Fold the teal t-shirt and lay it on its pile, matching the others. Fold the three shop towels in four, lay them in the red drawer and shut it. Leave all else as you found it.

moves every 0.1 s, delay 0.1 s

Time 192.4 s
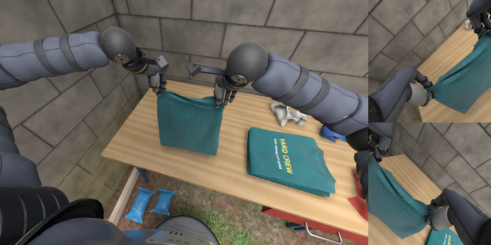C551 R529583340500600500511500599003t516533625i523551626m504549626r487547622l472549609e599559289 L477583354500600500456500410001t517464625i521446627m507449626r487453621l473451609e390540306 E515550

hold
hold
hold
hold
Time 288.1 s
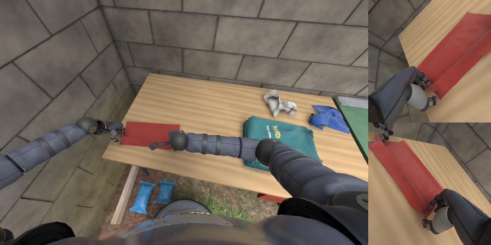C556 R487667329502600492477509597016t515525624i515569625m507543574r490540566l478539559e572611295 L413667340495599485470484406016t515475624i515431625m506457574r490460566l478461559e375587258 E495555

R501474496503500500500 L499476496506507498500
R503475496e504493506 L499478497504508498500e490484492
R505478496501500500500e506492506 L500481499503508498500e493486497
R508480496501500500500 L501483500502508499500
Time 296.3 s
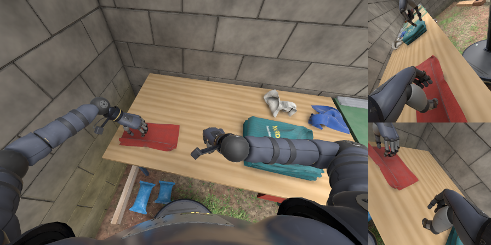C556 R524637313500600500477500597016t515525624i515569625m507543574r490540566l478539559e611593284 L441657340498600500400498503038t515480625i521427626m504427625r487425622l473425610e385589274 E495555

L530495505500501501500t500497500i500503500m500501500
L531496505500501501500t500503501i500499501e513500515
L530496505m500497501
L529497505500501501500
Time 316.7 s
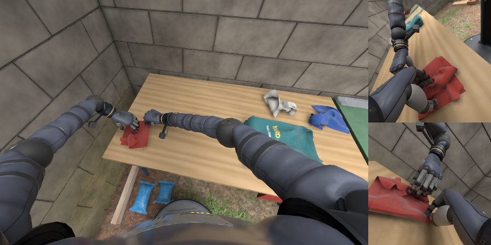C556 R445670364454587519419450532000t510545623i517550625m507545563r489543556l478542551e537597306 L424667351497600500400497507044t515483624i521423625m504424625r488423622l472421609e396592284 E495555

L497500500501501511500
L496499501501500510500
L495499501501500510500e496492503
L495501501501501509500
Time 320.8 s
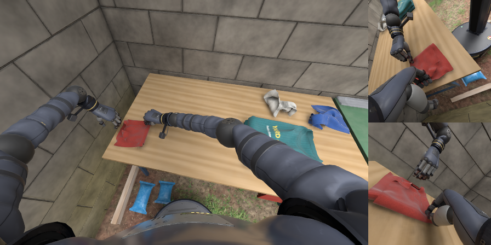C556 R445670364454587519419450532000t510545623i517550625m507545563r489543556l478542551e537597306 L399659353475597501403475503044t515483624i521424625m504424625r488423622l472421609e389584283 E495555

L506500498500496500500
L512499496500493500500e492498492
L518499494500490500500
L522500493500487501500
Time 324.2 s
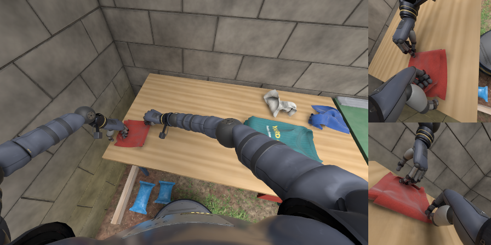C556 R445670364454587519419450532000t510546623i517550625m507545563r489543556l478542551e537597306 L411667339477596486419473448044t515483624i521424625m504424625r488423622l472421609e378585266 E495555

L489500493
L489499493
L490499493
L489500493
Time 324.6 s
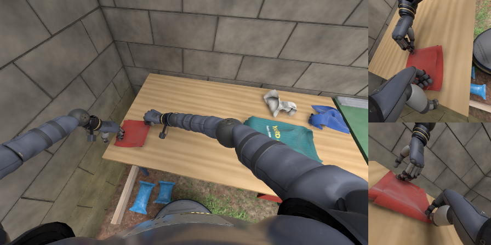C556 R445670364454587519419450532000t510546622i517550625m507545563r489543556l478542551e537597306 L406667336477596486419473448044t515483624i521424625m504424625r488423622l472421609e375584263 E495555

L489500493
L489499492
L488498492
L489497493
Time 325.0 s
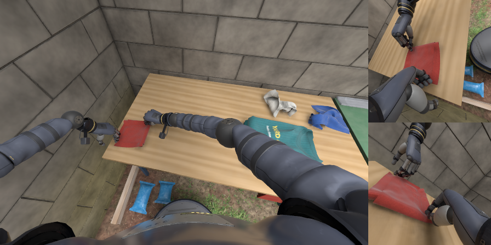C556 R445670364454587519419450532000t510546622i517550625m507545563r489543556l478542551e537597306 L401667333477596485419473448044t515483624i521424625m504424625r488423622l472421609e373583259 E495555

L491496494
L495494496500500499500
L497492498501500498500
L498490499501500498500
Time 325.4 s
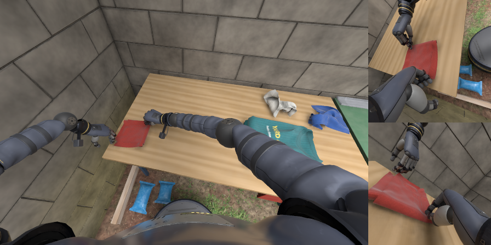C556 R445670364454587519419450532000t510546622i517550625m507545563r489543556l478542551e537597306 L397665330478596486419473448044t515483624i521424625m504424625r488423622l472421609e371581256 E495555

L499488499501500498500
L499487499501500498500
Ri506469482 L499487499501500498500
Rt510524488 L500490500501500498500
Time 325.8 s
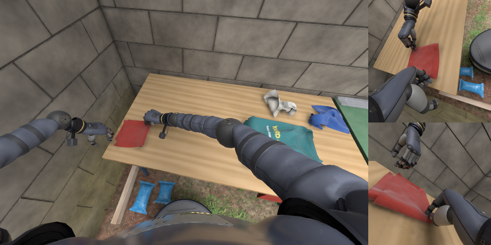C556 R445670364454587519419450532000t508550621i518542622m507545563r489543556l478542551e537597306 L396660330481597487418477447044t515483624i521424625m504424625r488423622l472421609e369578254 E495555

Ri504483489 L499493500
Rt509520490 L500496500
hold
hold
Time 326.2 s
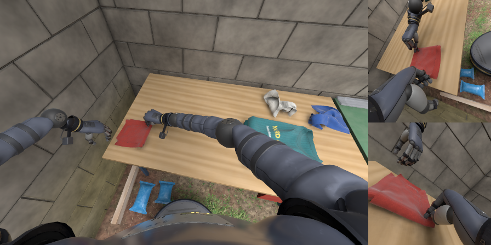C556 R445670364454587519419450532000t508554619i519537620m507546563r489543556l478542551e537597306 L396657330482598488418479447044t515483624i521424625m504424625r488423622l472421609e369577253 E495555

Ri504483488
hold
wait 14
R500494500499501499500t509516492i502489492m500499501r500500501 L503492501502498498500
R501486499499501498500t508499500i499506501m500500502l501498502 L507483501503497496500
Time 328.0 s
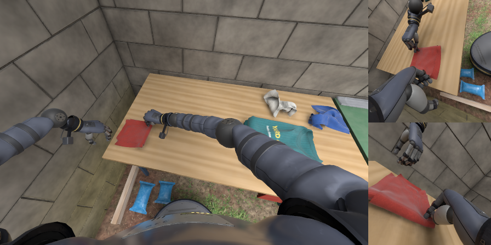C556 R445670364454587519419450532000t508554619i520535619m507546563r489543556l478542551e537597306 L396657330482598488418479447044t515483624i521424625m504424625r488423622l472421609e369577253 E495555

R502478499499501497500t505479504i497524506m500496507r500499505l501497506 L512474502504496495500
R503474498498503496500t504477504i496527506m500496509r500498505l501498507 L515470503504494494500
R505474498498505496500t504475505m500499508r500499504 L516474503504493494500e494486493
R507477498498506497500t504480504i497523505r500500502l500500503 L516479502504493496500e496490496
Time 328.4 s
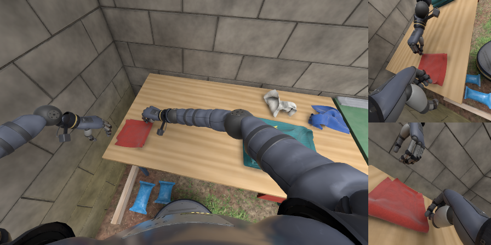C556 R446662364458589518418455536000t508544620i518547621m507542569r490542561l479539556e545591311 L401647331490599493421488441044t515483624i521424625m504424625r488423622l472421609e366573249 E495555

R508478498498507498500t504491501i499510501m500501502r500500502 L516482503503493497500e497493495
R510478497497507498500m500500502r500500502 L516484503502494498500e499496499
R513479496497508498500r500500502 L516485503502494498500
R516479496498508498500 L517485502503493498500
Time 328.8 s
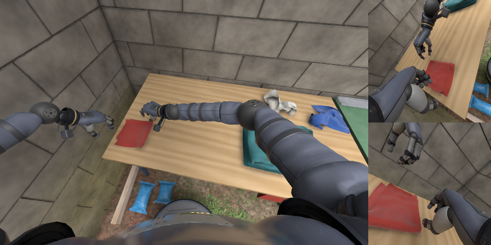C556 R450652363464591519421459545016t515525624i515569625m507543574r490541563l478539559e554585315 L409638332495600497427495432044t515483624i521424625m504424625r488423622l472421609e365570248 E495555

R518480496498508497500r500499501e521488504 L516485502503493499500
R520480496498508497500r500499501e521486504 L516486503502493499500
R522481496498508498500e523488502 L516487503502494498500
R524482496497508498500r500499501 L517488503503494498500
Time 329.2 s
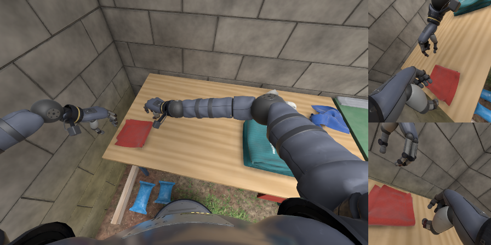C556 R458643361470593520426464556017t515525624i515569625m507543575r490541565l478539559e564581317 L416632334498600500434499425044t515483624i521424625m504424625r488423622l472421609e365568247 E495555

R527482496497508498500 L516488502503493498500
R529482495498508498500 L516489502502493498500
R531483494498508497500 L516489502502494498500
R533484494497508497500 L517490502502494499500
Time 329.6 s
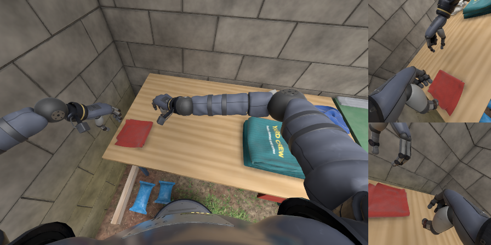C556 R470635359475595521433468567017t515525624i515569625m507543575r490540566l478539559e575577316 L423627335501600504442504418044t515483624i521424625m504424625r488423622l472421609e365568248 E495555

R535485494497508498500e528485495 L516491501503493499500
R537486494498508498500e529485493 L516492502503493498500
R540486494498508497500e531487490 L516493501502493498500
R542487494497508497500e531487488 L516494501502493498500
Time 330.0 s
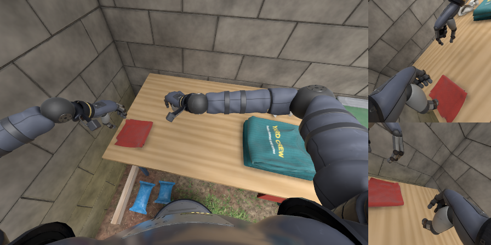C556 R486628356481596520441472576017t515525624i515569625m507543575r490540566l478539559e587571314 L430623336502600508451508413044t515483624i521424625m504424625r488423622l472421609e366570250 E495555

R544488494497508498500e533486485 L516494501503494498500
R546490493497508498500e535487481 L516495501503494499500
R548491493498508497500e534486479 L516496501502493499500
R549491493498508497500 L516497501502493498500
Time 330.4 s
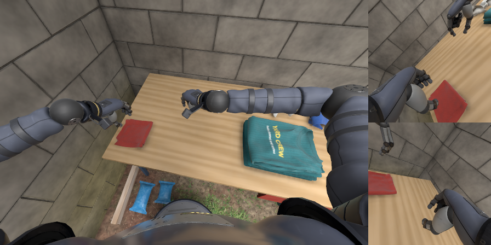C556 R505623353487597518450477583017t515525624i515569625m507543575r490540566l478539559e602565307 L437620337504599512460513409044t515483624i521424625m504424625r488423622l472421609e367573253 E495555

R547493493498507498500 L513498501502494498500
R541495494498506498500 L512499501502496499500
R531497495498505498500 L509499500501497500500
R521498497498503499500 L506500500501497500500
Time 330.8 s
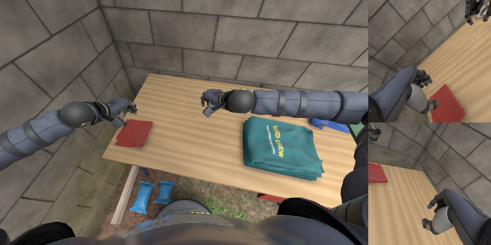C556 R526620351492598517459481589017t515525624i515569625m507543575r490540566l478539559e616561296 L443619337505599516469517406044t515483624i521424625m504424625r488423622l472421609e370578257 E495555

R511499499
R503500500500501500500
hold
hold
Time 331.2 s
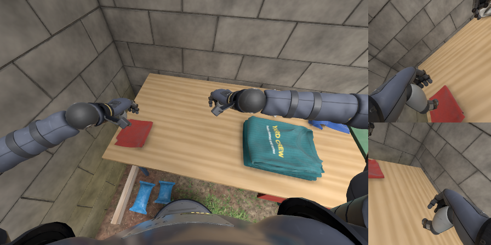C556 R532619350493598516461483591017t515525624i515569625m507543575r490540566l478539559e619560291 L445619337505598517471517406044t515483624i521424625m504424625r488423622l472421609e371579258 E495555

hold
B500500497
B500500491
B499500484
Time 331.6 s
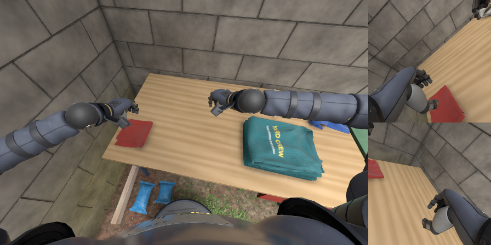C556 R532619350493598516462483591017t515525624i515569625m507543575r490540566l478539559e619560292 L445619337505598517471517406044t515483624i521424625m504424625r488423622l472421609e371579258 E495555

B499500478
R502499499 L502499500 B499500473
B499500467
B499500461
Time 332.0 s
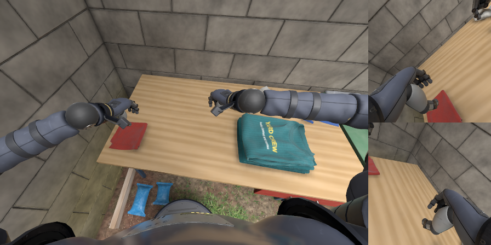C556 R532619350493598516462483591017t515525624i515569625m507543575r490540566l478539559e620560292 L445619338505598517471517406044t515483624i521424625m504424625r488423622l472421609e371579258 E495555

B499500456
B499500451
B498500446
R501500500 L501500500 B498500441
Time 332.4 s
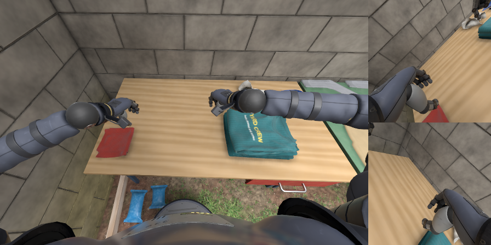C556 R532619350493598516462483591017t515525624i515569625m507543575r490540566l478539559e620560291 L445619338505598517471517406044t515483624i521424625m504424625r488423622l472421609e371579258 E495555

B498500437
B498500433
B498500430
B498500427
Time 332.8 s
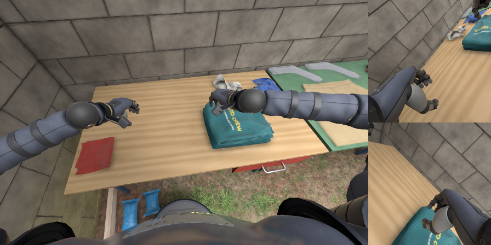C556 R532619350493598516462483591017t515525624i515569625m507543575r490540566l478539559e620560291 L445619338505598517471517406044t515483624i521424625m504424625r488423622l472421609e371579258 E495555

R501500499 B498500424
B498500421
B498500419
B497500418
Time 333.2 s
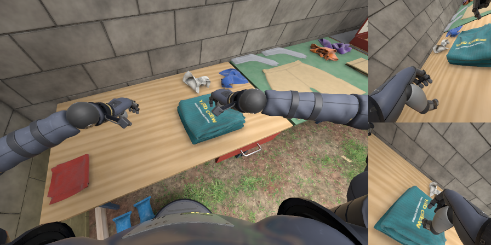C556 R533619350493598516462483591017t515525624i515569625m507543575r490540566l478539559e620560291 L445619338505598517471517406044t515483624i521424625m504424625r488423622l472421609e371579258 E495555

B497500416
B497500415
B498500415
L501500500 B498500416
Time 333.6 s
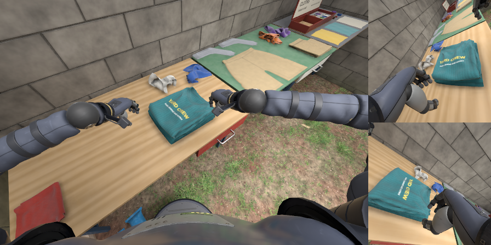C556 R533619349493598516462483591017t515525624i515569625m507543575r490540566l478539559e620560291 L445619338505598517471517406044t515483624i521424625m504424625r488423622l472421609e371579258 E495555

B497500417
B497500418
B498500420
B498500422
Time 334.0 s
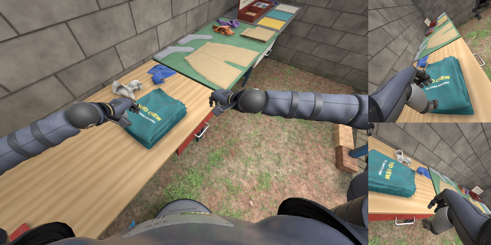C556 R532619349493598516462483591017t515525624i515569625m507543575r490540566l478539559e620560291 L446619338505599517471517406044t515483624i521424625m504424625r488423622l472421609e371579258 E495555

B497500424
B497500427
B498500431
L499499499 B498500434
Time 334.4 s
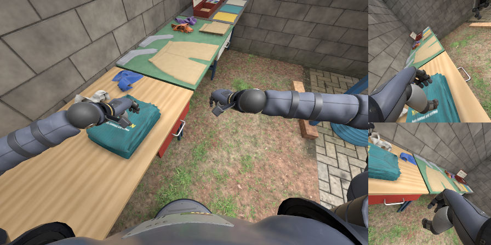C556 R532619349493598516462483591017t515525624i515569625m507543575r490540566l478539559e620560291 L446619338505599517471517406044t515483624i521424625m504424625r488423622l472421609e371579258 E495555

R499500500 B498500438
B498500443
B499500448
B499500453
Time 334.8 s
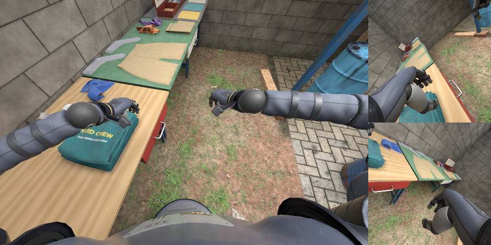C556 R532619349493598516462483591017t515525624i515569625m507543575r490540566l478539559e620560291 L445619338505599517471517406044t515483624i521424625m504424625r488423622l472421609e371579258 E495555

R499500500 B499500458
B498500464
L499500499 B499500470
B499500475
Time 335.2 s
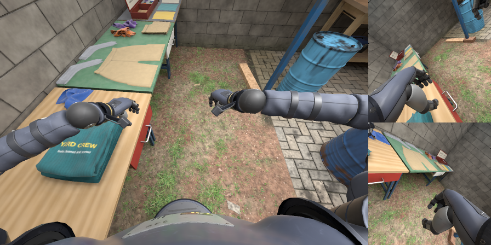C556 R532619349493598516462483591017t515525624i515569625m507543575r490540566l478539559e620560291 L445619338505599517471517406044t515483624i521424625m504424625r488423622l472421609e371579258 E495555

L499500499500500499500 B499500481
B499500487
R499500500 L499500500 B500500493
hold
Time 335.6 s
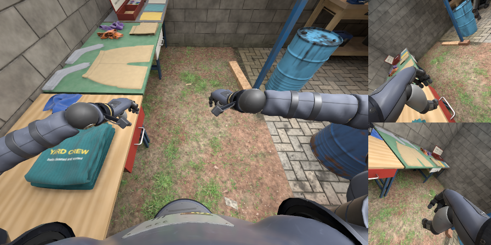C556 R532619350493598516462483591017t515525624i515569625m507543575r490540566l478539559e620560291 L445619337505598517471517406044t515483624i521424625m504424625r488423622l472421609e371579257 E495555

hold
hold
hold
hold
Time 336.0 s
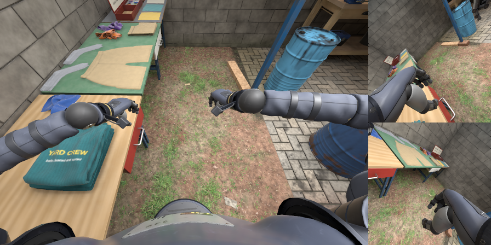C556 R532619350493598516462483591017t515525624i515569625m507543575r490540566l478539559e620560291 L445619338505598517471517406044t515483624i521424625m504424625r488423622l472421609e371579257 E495555

B502500500
B509500499
B518500498
B528500498
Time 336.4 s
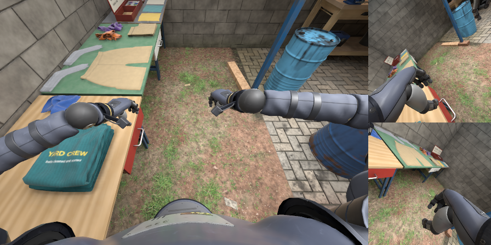C555 R532619350493598516462482591017t515525624i515569625m507543575r490540566l478539559e619560292 L445619338505598517471518406044t515483624i521424625m504424625r488423622l472421609e371579258 E495555

B537500498
B545500497
B552500496
B557500496
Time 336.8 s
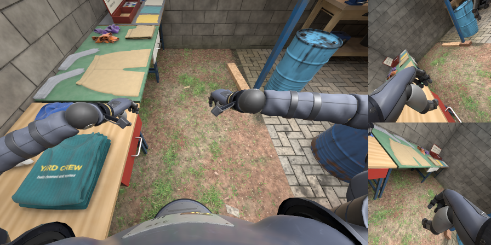C555 R532619350493598516462482591017t515525624i515569625m507543575r490540566l478539559e620560289 L445619338505598517471518406044t515483624i521424625m504424625r488423622l472421609e371579255 E495555

B562500495
B565500494
B568500494
B568500495
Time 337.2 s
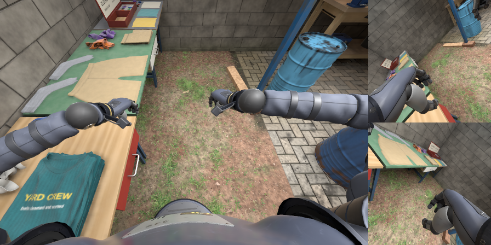C556 R532619350493598516462483591017t515525624i515569625m507543575r490540566l478539559e620560288 L445619338505598517471518406044t515483624i521424625m504424625r488423622l472421609e371579254 E495555

B567500494
B564500494
B561500495
B556500495
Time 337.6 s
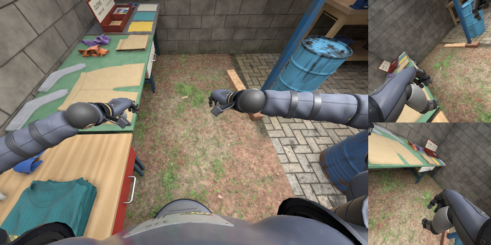C556 R532619349493598516462483591017t515525624i515569625m507543575r490540566l478539559e620560288 L445619337505598517471517406044t515483624i521424625m504424625r488423622l472421609e371579253 E495555

B550500495
B543500496
B535500497
B526500498
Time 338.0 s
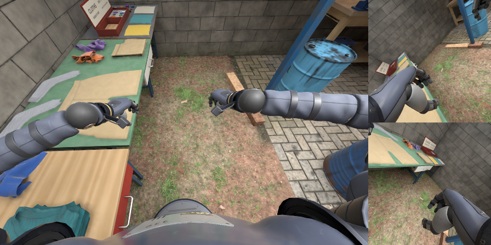C556 R532619349493599516462483591017t515525624i515569625m507543575r490540566l478539559e620560289 L445619337505599516471517406044t515483624i521424625m504424625r488423622l472421609e371579255 E495555

B516500499
B507500500
B501500503
B499500509
